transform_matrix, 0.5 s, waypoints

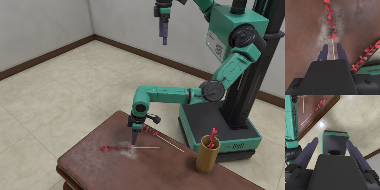R 413 74 443, 0 0 -100, 0 -100 0, 80. L 583 325 66, 19 -2 -98, -9 -100 0, 25. Camera 576 932 812, -5 -78 -62, -100 9 -3
right matrix: 1.000 0.001 -0.002 0.413 0.001 -1.000 -0.002 0.074 -0.002 0.002 -1.000 0.443; gripper: 0.080
left matrix: 0.978 -0.092 0.187 0.583 -0.090 -0.996 -0.018 0.325 0.188 0.000 -0.982 0.066; gripper: 0.025

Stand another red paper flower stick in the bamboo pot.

right matrix: 1.000 0.001 -0.001 0.413 0.001 -1.000 -0.001 0.074 -0.001 0.001 -1.000 0.443
left matrix: 0.978 -0.092 0.188 0.587 -0.090 -0.996 -0.018 0.324 0.189 0.000 -0.982 0.012; gripper: 0.018
